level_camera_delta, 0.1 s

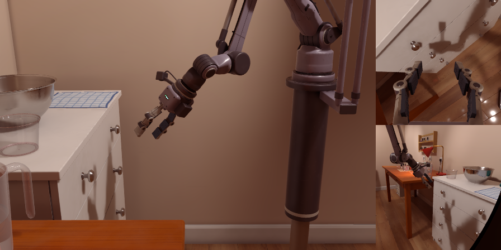R -108 345 1036, -63 76 13, 58 35 73, 62. Camera 1152, 0 30 95, 100 1 0

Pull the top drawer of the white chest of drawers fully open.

R478512471522476503500
